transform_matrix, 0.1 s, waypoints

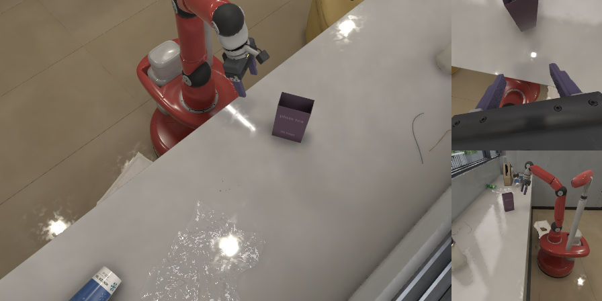R 409 -73 969, 25 12 -96, 39 -92 -1, 75. Camera 875 -580 1882, -34 30 -89, 67 74 0
matrix: 0.885 0.394 0.246 0.409 0.376 -0.919 0.120 -0.073 0.273 -0.013 -0.962 0.969; gripper: 0.075

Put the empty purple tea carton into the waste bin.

matrix: 0.855 0.441 0.275 0.432 0.418 -0.898 0.139 -0.081 0.308 -0.004 -0.951 0.973
